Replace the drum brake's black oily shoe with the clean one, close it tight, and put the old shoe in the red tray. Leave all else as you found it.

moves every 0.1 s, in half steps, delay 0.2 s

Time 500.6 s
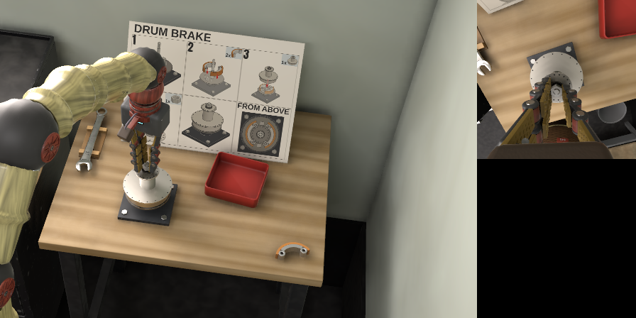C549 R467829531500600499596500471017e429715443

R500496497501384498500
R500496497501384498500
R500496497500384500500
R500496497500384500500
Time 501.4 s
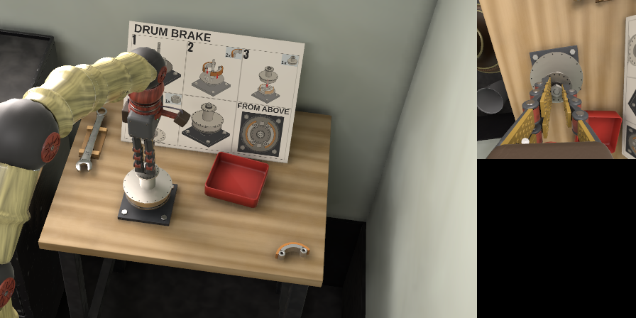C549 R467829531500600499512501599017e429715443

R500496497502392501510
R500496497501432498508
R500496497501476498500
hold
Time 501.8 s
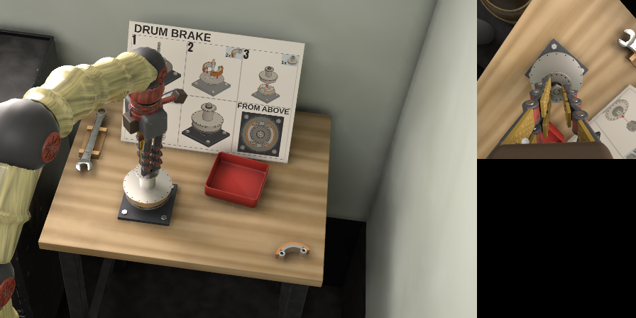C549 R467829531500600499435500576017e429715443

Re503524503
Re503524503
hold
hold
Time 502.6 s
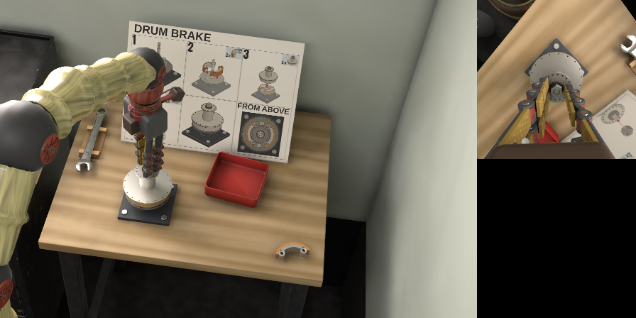C549 R467829531500600499445500584025e429716443

R500498497499616502500
R501498498499616502500
R501496498500616500500
R501496496500616500500
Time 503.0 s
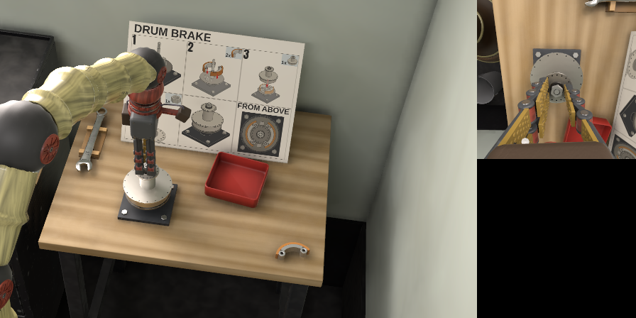C549 R467829531499600500517501599025e429716443

R501496496500616500500
R500498497500616500500
R501498498500616500500
R500496497500616500500
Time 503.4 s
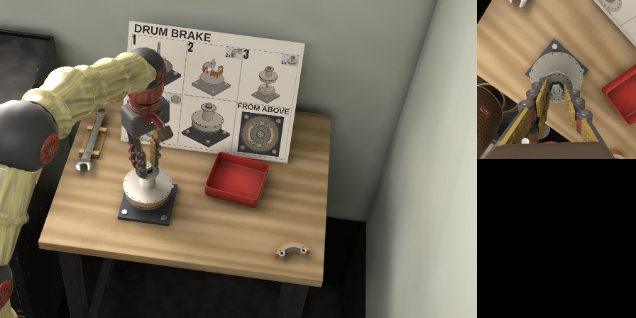C549 R467828531500600500586500550025e429716443

R500496497502616501500
R501496496502616501500
R501496496499616502500
R501496498499616502500
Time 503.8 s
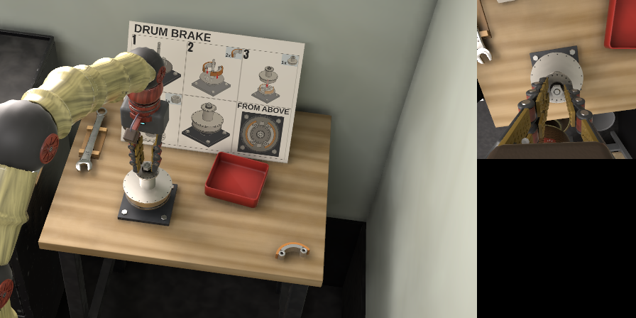C549 R467828531500600500590500456025e429715443

R501498498500616500500
R500498497500616500500
R500496497502614501500
R500496497502614501500
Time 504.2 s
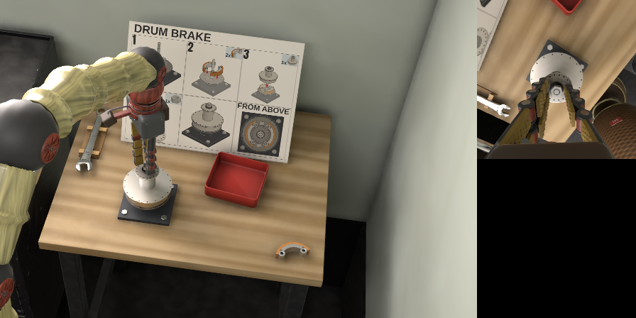C549 R467829531500600499534499406025e429716443

R501496496500616500500
R503498497500616500500
R501498498500616500500
R500496497500616500500
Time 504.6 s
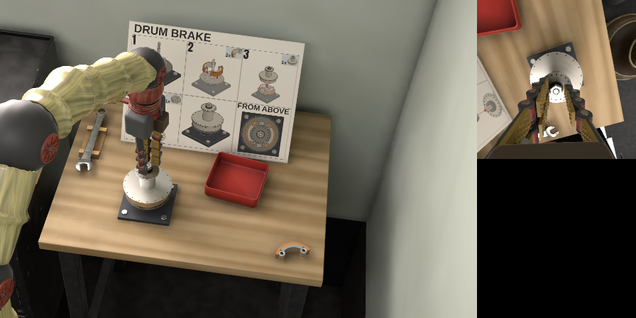C549 R467829531500600500442500419025e429716443

R500496497500608500487
R500496497502568501500
R500496497502524501500
R501496496500504500500
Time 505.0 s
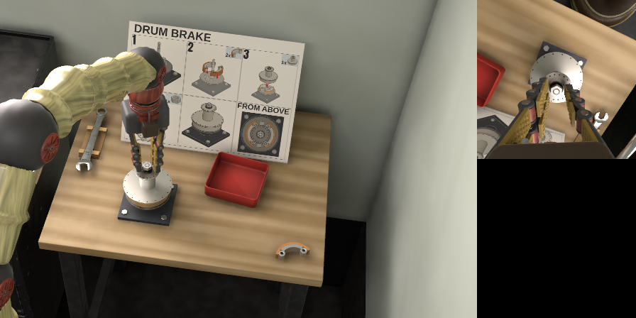C549 R467829531500600499403500475025e429715443

hold
R501498498
hold
hold
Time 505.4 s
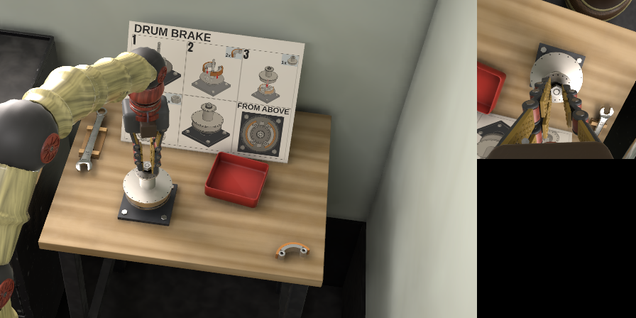C549 R467828530500600500402499480017e429715443

R500498497500500500493
hold
hold
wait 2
R500498497500500500504
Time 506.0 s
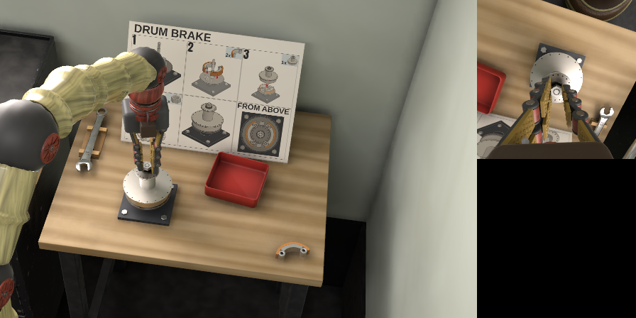C549 R467828530500600499402500480017e429715443

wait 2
R500498497502450501500
R500498497502402501500
R500498497500386500500
R500498497500386500500
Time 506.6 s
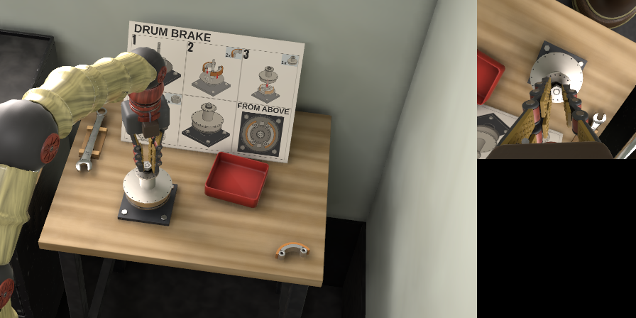C549 R467828530500600500410500456017e429715443

R500498497500384500500
R500498497500384500500
R500498497500384500500
R500498497500384500500
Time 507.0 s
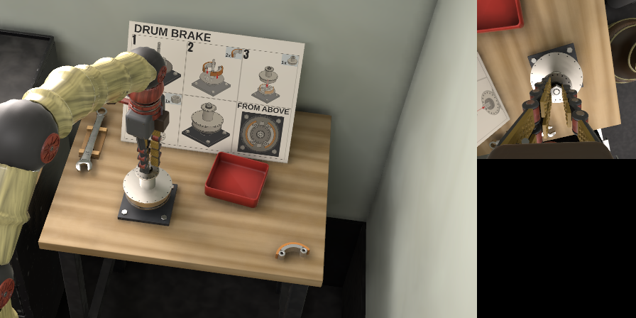C549 R467828531500600499475499403017e429715443

R500498497500384500500
R500498497500384500500
R500498497500384500500
R500498497500384500500
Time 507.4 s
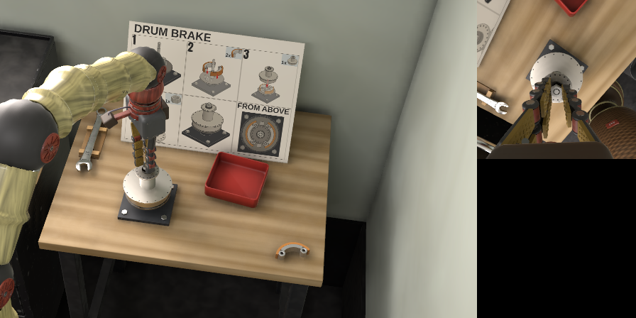C549 R467828531500600500567500426017e429715443

R500498497500384500500
R500498497500384500500
R500498497500384500500
R501498496500384500500
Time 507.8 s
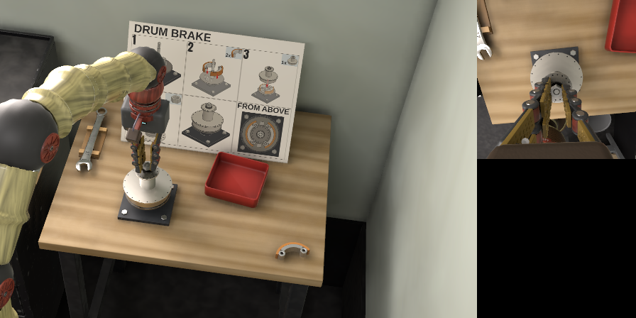C549 R467828531500600500600500503017e429715443

R501498496500384500500
R501498496500384500500
R501498496500384500500
R500498497500384500500
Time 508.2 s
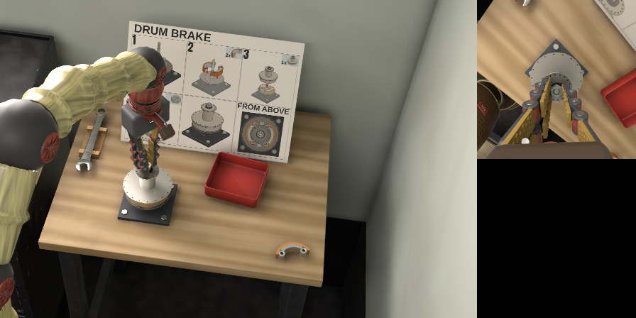C549 R467828531500600500570501571017e429715443

R500498497501384498500
R500498497501384498500
R501498498500384500500
R501498498500392500510
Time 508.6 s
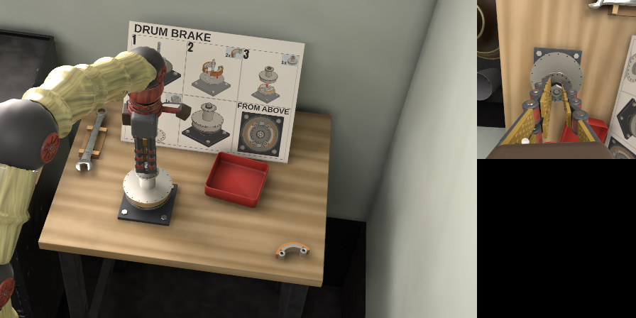C549 R467828531500600500479500598017e429715443

R501498498500432500508
Re500520497
R501498498502496501500
hold
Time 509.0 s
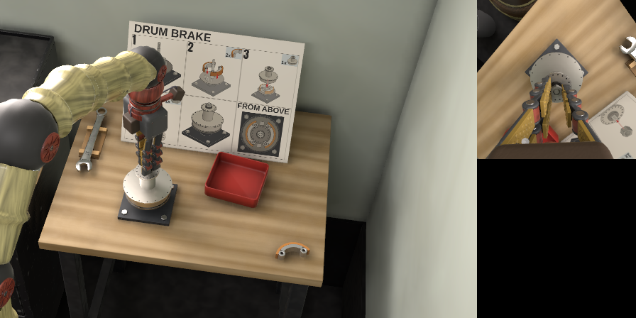C549 R467828531500600499433501575018e429716443

R501494496
R501494496501508498500
R500496497501548498500
R500496497500592500500
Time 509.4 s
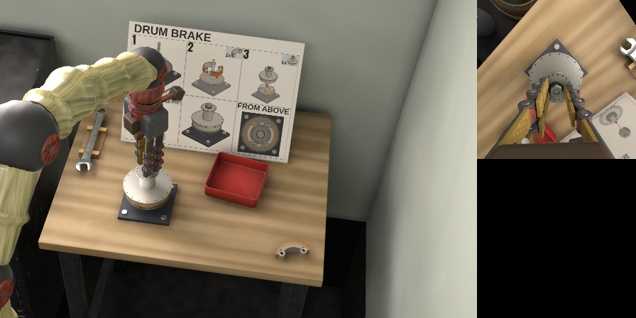C549 R467828531499600500435500576025e429716443

R501496498499614502500
R501496498500616500500
R501498498500616500500
R501498496500616500500
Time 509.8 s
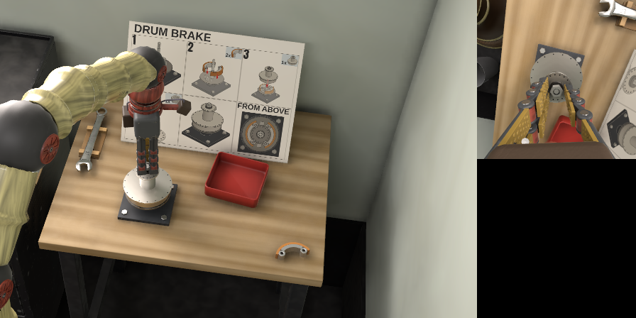C549 R467828531500600500506500600025e429716443

R501496496500616500500
R500496497500616500500
R500496497500616500500
R500498497502616501500
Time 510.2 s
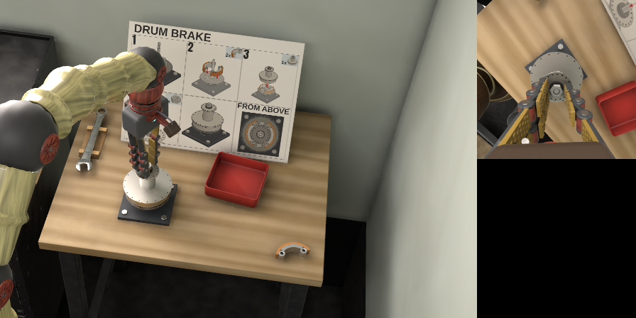C549 R467828531500600500573500568025e429716443

R501498498502616501500
R503496497499616502500
R501496496499616502500
R500498497500616500500
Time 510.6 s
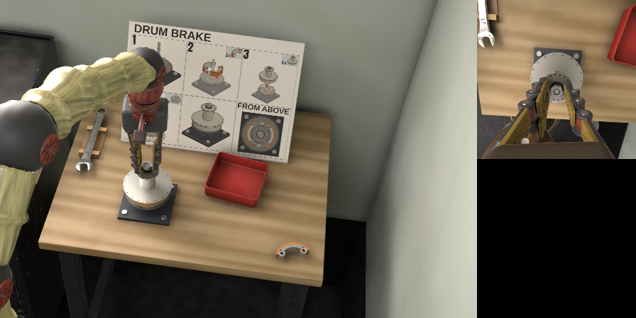C549 R467828531500600500599500488025e429716443

R500498497500616500500
R500496497500616500500
R501496498502616501500
R500496497502616501500
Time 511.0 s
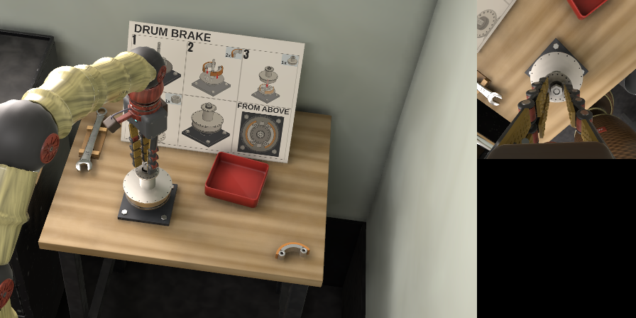C549 R467828531500600499554500416025e429716443

R501496496500616500500
R501496496500616500500
R501498498500616500500
R501498498500616500500
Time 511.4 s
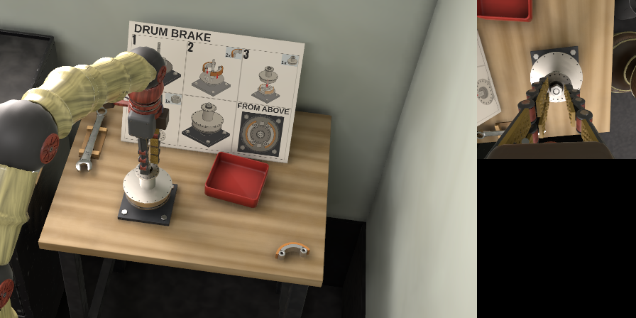C549 R467828530500600500460500408025e429715443

R500496497500616500500
R500496497502608501487
R500496497502566501500
R501498496500524500500
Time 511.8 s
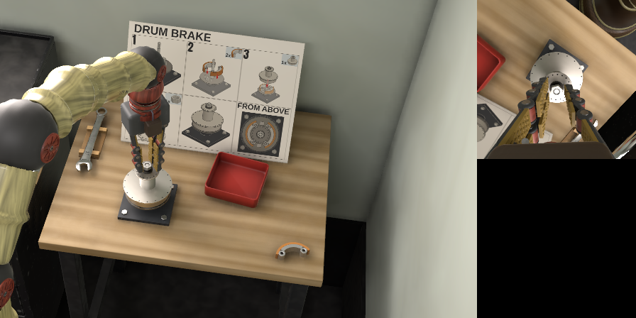C549 R467828531500600500405500470025e429715443

hold
hold
R501496498
hold
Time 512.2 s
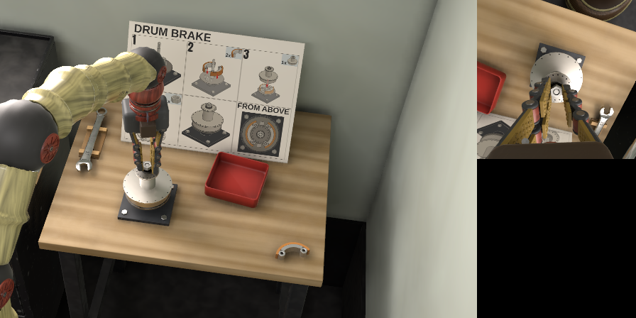C549 R467828530500600499402500480017e429715443

R500496497500500500493
hold
hold
R500496497502454501504
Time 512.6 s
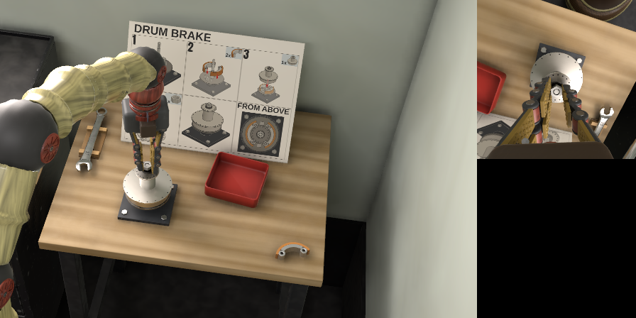C549 R467828530500600499402500480017e429715443

R500496497502408501500
R500496497500392500500
R500496497500392500500
R500494497500390500500
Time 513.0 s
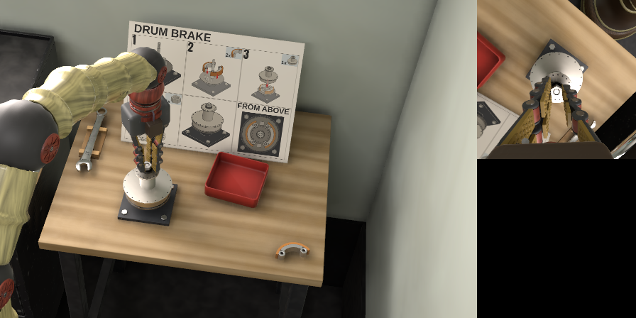C549 R467828530500600500420499440017e429715443

R500494497500390500500
R500494497502390501500
R500494497502390501500
R500494497500392500500
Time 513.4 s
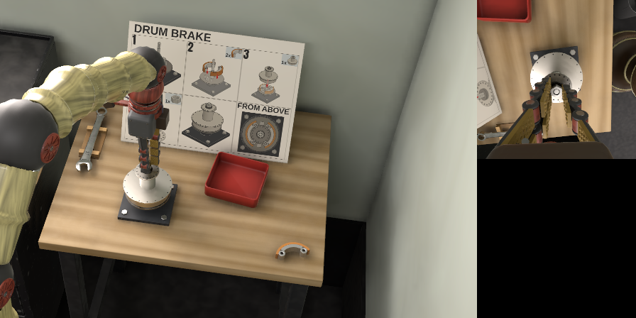C549 R467828531500600500500500400017e429715443

R500494497500392500500
R500494497500390500500
R500494497500390500500
R500494497500390500500
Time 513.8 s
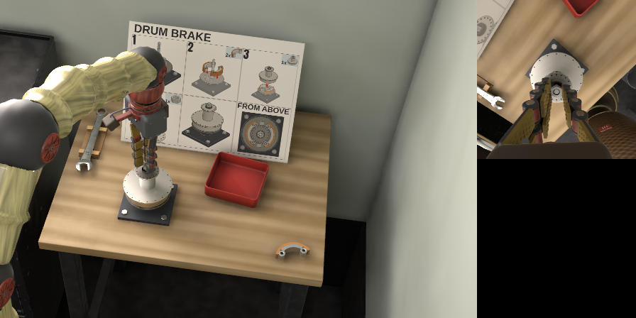C549 R467828531500600500573500432017e429715443

R500494497500392500500
R500494497500392500500
R501494496500390500500
R501494496500390500500
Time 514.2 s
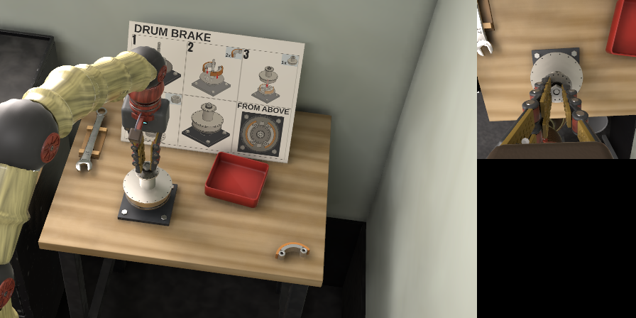C549 R467828531500600499600500507017e429715443

R501494496500390500500
R501494496501390498500
R501494496501392498500
R500494497500392500500
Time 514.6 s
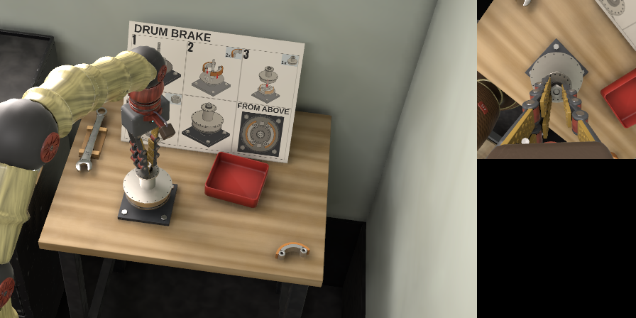C549 R467828531500600499570501571017e429715443

R501496498500390500500
R501498498500390500500
R500498497500398500500
R500496497500436500500
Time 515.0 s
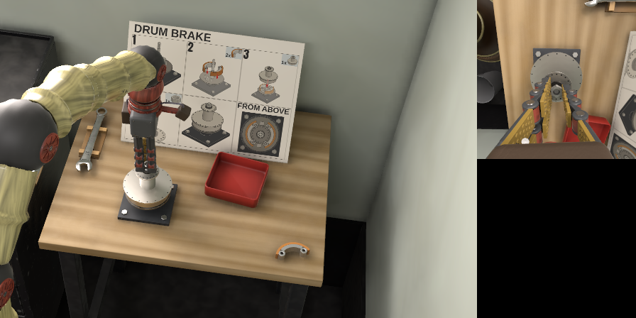C549 R467828531500600499485501599017e429715443

Re500520497
Re498520499
Re501516498
Re500514500
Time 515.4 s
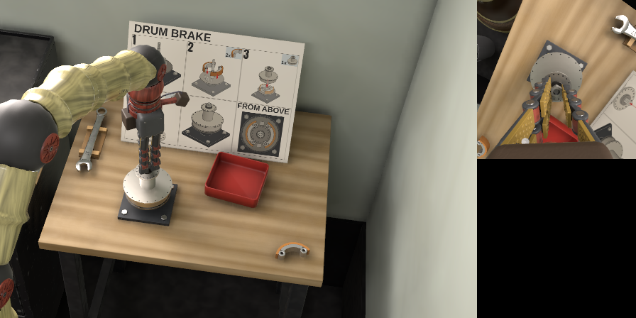C549 R467828531500600499458501591017e429716443

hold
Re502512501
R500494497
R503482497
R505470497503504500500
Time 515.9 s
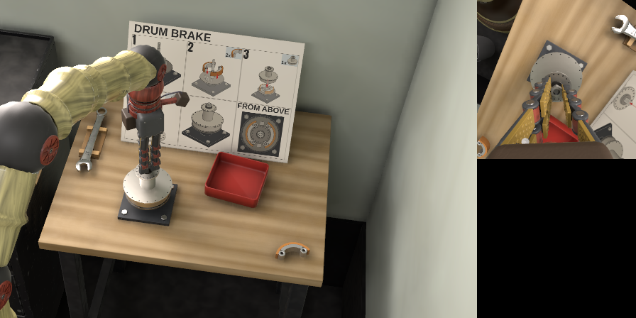C549 R467828531500600499459501591017e428717442

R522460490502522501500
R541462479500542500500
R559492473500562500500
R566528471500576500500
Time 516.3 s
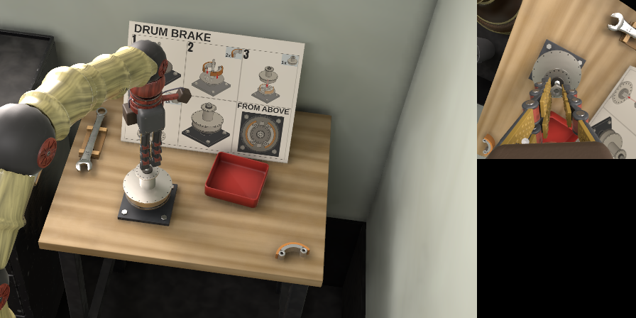C549 R470821529499600500469500595017e429715440

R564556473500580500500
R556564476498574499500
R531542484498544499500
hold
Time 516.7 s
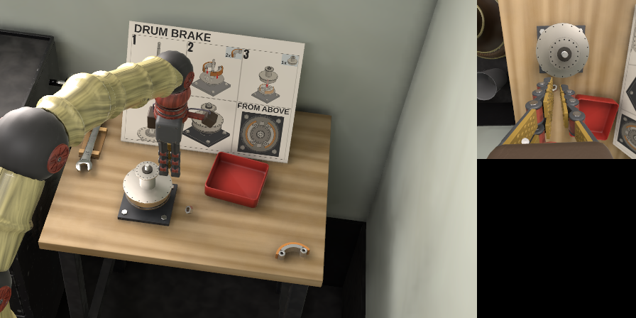C549 R484829524499600500524500597011e435718442

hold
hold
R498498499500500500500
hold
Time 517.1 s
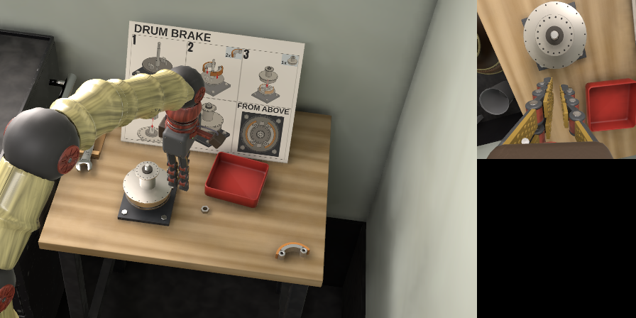C549 R486832523499600500536500593011e436718442

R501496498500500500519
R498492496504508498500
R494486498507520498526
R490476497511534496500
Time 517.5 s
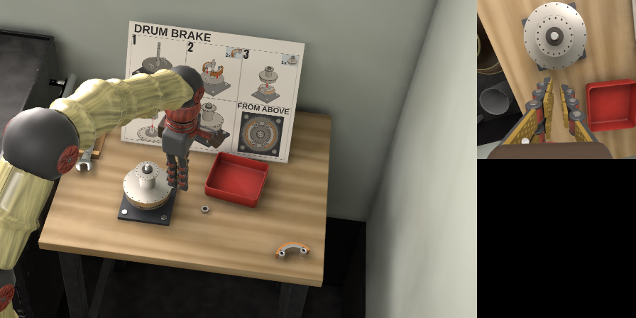C549 R486832523499600499536501593011e436719442

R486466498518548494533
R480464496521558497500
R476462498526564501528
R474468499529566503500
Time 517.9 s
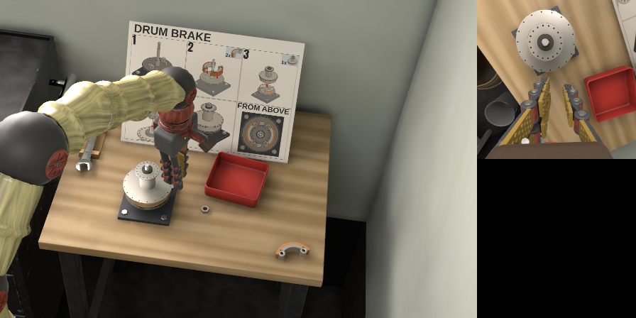C549 R483828523505599510562490578028e430714433

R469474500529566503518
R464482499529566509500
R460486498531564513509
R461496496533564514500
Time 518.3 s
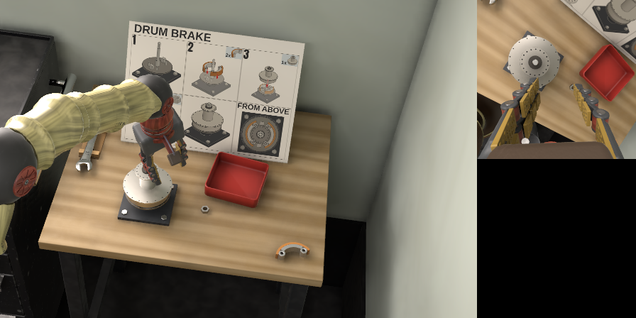C549 R477822523512596526591479535060e421710421

R463502498533562517511
R467508499531556518500
R473512498530548517505
R480512496523536514500
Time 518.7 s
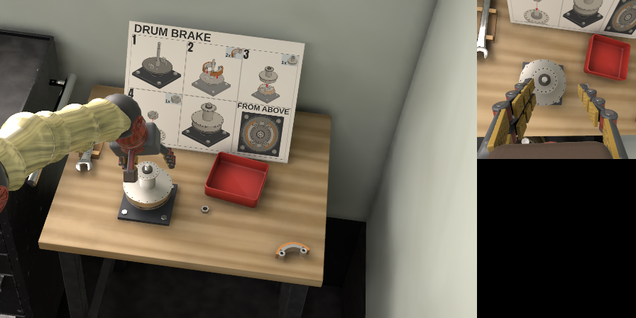C549 R469822524518590540598485490071e416710413

R485508496515524510500
R493502496509514508500
hold
R501496498
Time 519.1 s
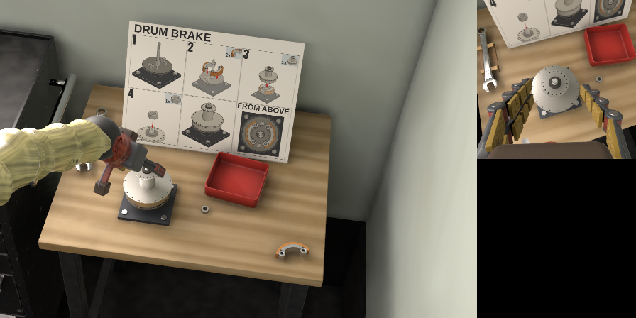C549 R465824524522584549592498461076e413710408

hold
R501498498500498500494
R503506503
R507520511501500498490
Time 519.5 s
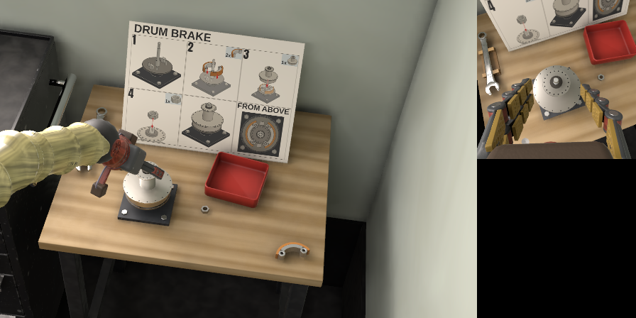C549 R464825524522584550591500459076e413710408

R509530518
R509534520
R509532518
R507524514
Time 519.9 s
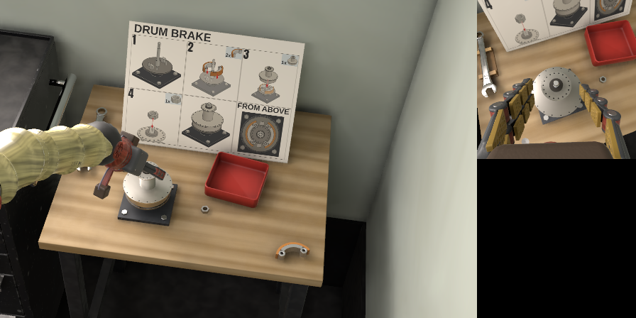C549 R466830527523583550591500459067e416712415

R505512507
hold
R500496497500500500500
R500496497500500500460
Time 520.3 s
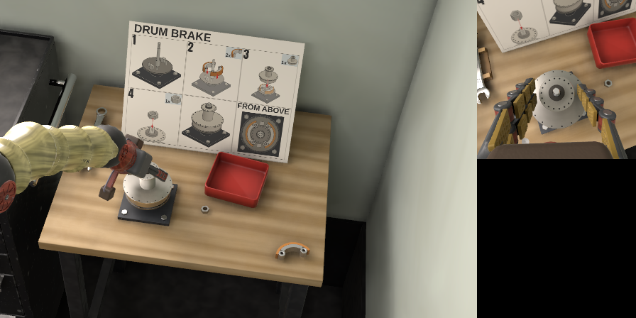C549 R467835530522584550591500459066e418713419

R501496498500500500460
R503498497500500500460
hold
R500496497
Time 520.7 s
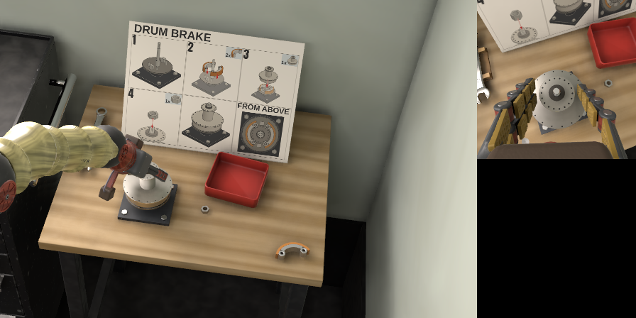C549 R467835530523584550591500459066e418713419

R500496497500500500460
R500496497500498500460
R500496497500498500490
R500496497500500500490
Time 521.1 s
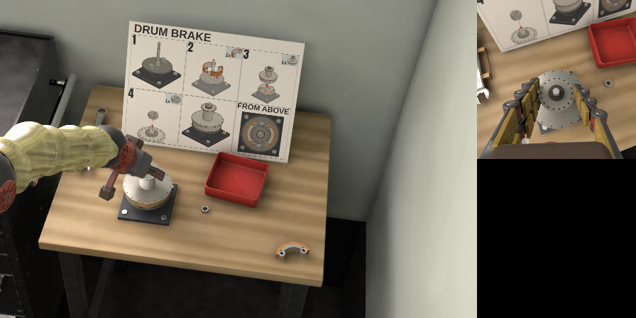C549 R467835530523584550591500459052e418713419

R500496497500500500490
hold
hold
hold
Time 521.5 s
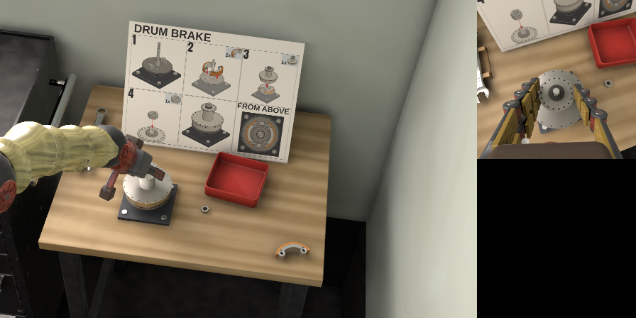C549 R467835530522584550592500460051e418713419

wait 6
R500482497
R500464497
R500436497
R500420497
R501410496
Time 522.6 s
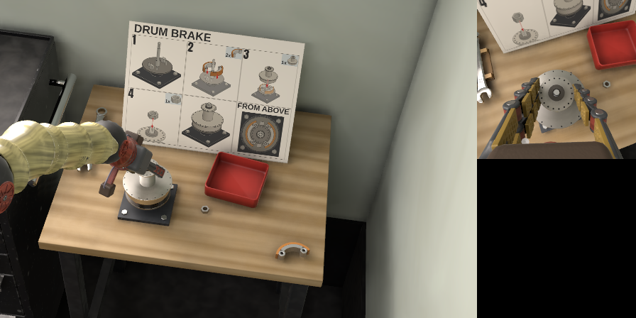C549 R467831530522584550592500460051e417713417

R500412497
R501426498
R501448498
R501472498
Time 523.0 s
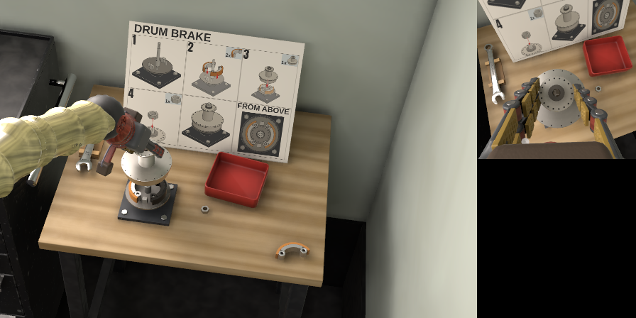C549 R467812530522584550592500460051e413709408

hold
hold
R485486496
R468478494500496500500
